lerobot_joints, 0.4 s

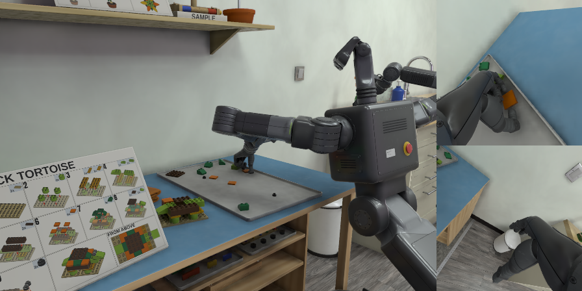R joints 68 123 -27 132 112 -66 24, 321 -389 1002, 0 0 -100, 100 0 0, 96, tips 15 -12 123, 21 106 124, 4 106 125, -13 107 122, -28 104 102. L joints 108 33 -113 100 53 -53 74, 587 96 740, 0 0 -100, -98 20 0, 25, tips 17 -19 107, 16 -74 107, 6 -43 74, -10 -40 66, -22 -39 60. Torso joints 152. Base. Camera -657 1149 1254, 79 -57 -23, -58 -81 0
{"right_j1.pos": 67.8, "right_j2.pos": 123.4, "right_j3.pos": -26.6, "right_j4.pos": 132.1, "right_j5.pos": 111.9, "right_j6.pos": -66.4, "right_j7.pos": 24.3, "right_grip.pos": 100, "right_thumb_x.pos": 14.9, "right_thumb_y.pos": -12.0, "right_thumb_z.pos": 123.1, "right_index_x.pos": 21.1, "right_index_y.pos": 105.6, "right_index_z.pos": 124.2, "right_middle_x.pos": 3.9, "right_middle_y.pos": 106.3, "right_middle_z.pos": 125.3, "right_ring_x.pos": -12.5, "right_ring_y.pos": 106.7, "right_ring_z.pos": 121.6, "right_little_x.pos": -28.2, "right_little_y.pos": 104.4, "right_little_z.pos": 102.2, "left_j1.pos": 108.1, "left_j2.pos": 32.6, "left_j3.pos": -113.2, "left_j4.pos": 100.4, "left_j5.pos": 53.3, "left_j6.pos": -53.0, "left_j7.pos": 74.0, "left_grip.pos": 26, "left_thumb_x.pos": 16.6, "left_thumb_y.pos": -19.1, "left_thumb_z.pos": 106.7, "left_index_x.pos": 16.3, "left_index_y.pos": -74.4, "left_index_z.pos": 107.4, "left_middle_x.pos": 6.4, "left_middle_y.pos": -43.3, "left_middle_z.pos": 74.1, "left_ring_x.pos": -10.0, "left_ring_y.pos": -40.0, "left_ring_z.pos": 66.3, "left_little_x.pos": -21.6, "left_little_y.pos": -39.1, "left_little_z.pos": 59.8, "t1.pos": 152.3, "forward.pos": 0.0, "left.pos": 0.0, "turn_left.pos": 0.0}

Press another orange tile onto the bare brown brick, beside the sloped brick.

{"right_j1.pos": 67.7, "right_j2.pos": 123.4, "right_j3.pos": -26.6, "right_j4.pos": 132.1, "right_j5.pos": 111.9, "right_j6.pos": -66.4, "right_j7.pos": 24.3, "right_grip.pos": 100, "right_thumb_x.pos": 14.9, "right_thumb_y.pos": -12.0, "right_thumb_z.pos": 123.1, "right_index_x.pos": 21.1, "right_index_y.pos": 105.6, "right_index_z.pos": 124.2, "right_middle_x.pos": 3.9, "right_middle_y.pos": 106.3, "right_middle_z.pos": 125.3, "right_ring_x.pos": -12.6, "right_ring_y.pos": 106.7, "right_ring_z.pos": 121.6, "right_little_x.pos": -28.2, "right_little_y.pos": 104.3, "right_little_z.pos": 102.2, "left_j1.pos": 107.9, "left_j2.pos": 32.4, "left_j3.pos": -113.1, "left_j4.pos": 99.7, "left_j5.pos": 53.5, "left_j6.pos": -52.6, "left_j7.pos": 73.5, "left_grip.pos": 26, "left_thumb_x.pos": 16.4, "left_thumb_y.pos": -19.0, "left_thumb_z.pos": 107.0, "left_index_x.pos": 15.8, "left_index_y.pos": -74.6, "left_index_z.pos": 107.5, "left_middle_x.pos": 6.4, "left_middle_y.pos": -43.6, "left_middle_z.pos": 73.3, "left_ring_x.pos": -10.1, "left_ring_y.pos": -40.0, "left_ring_z.pos": 66.0, "left_little_x.pos": -21.1, "left_little_y.pos": -39.7, "left_little_z.pos": 59.4, "t1.pos": 152.3, "forward.pos": 0.0, "left.pos": 0.0, "turn_left.pos": 0.0}
